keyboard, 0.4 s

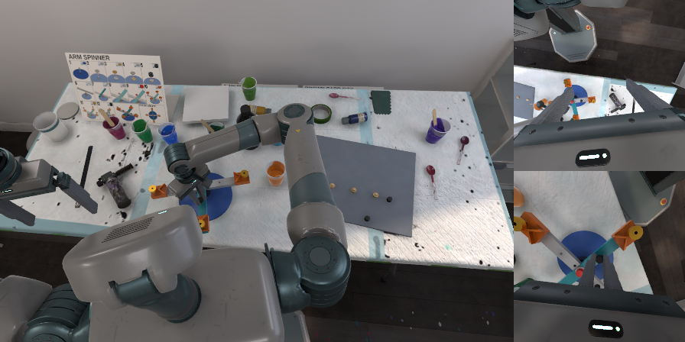R -266 978 480, 0 100 0, -66 0 -75, 17. L -473 614 277, 0 100 0, -98 0 -18, 128. Base. Camera 1098, -6 86 51, 100 7 0

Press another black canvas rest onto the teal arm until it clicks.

R> d1 f11 x17
